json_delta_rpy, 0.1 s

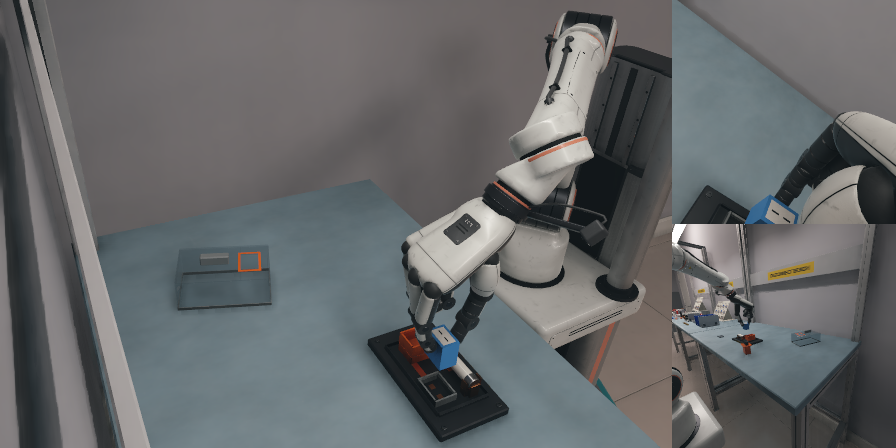R 567 298 119, 0 -1 -100, 100 -8 0, 11, tips 23 43 176, 23 87 178, 9 64 89, -14 60 80, -31 59 73. Base. Camera 1013 763 702, -42 -73 -54, -88 48 3

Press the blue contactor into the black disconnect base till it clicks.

{"arm": {"position": {"x": 0.6, "y": 2.2, "z": -11.4}, "grip": 0.00}}
